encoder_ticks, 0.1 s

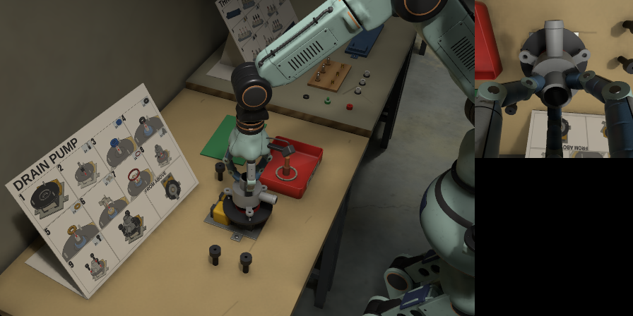R joints -39 30 93 -7 51 -26, 402 336 141, 0 0 -100, 36 93 0, 29, tips 0 -20 146, 21 12 146, -20 12 146. Torso joints 272. Base. Camera -73 1094 976, 42 -63 -65, -83 -56 1
1601,2384,3104,1972,2632,1755,29,0,-20,146,21,12,146,-20,12,146,272,0,0,2048

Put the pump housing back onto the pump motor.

1602,2384,3111,1971,2626,1772,14,0,-8,141,2,3,138,-2,2,137,272,0,0,2048
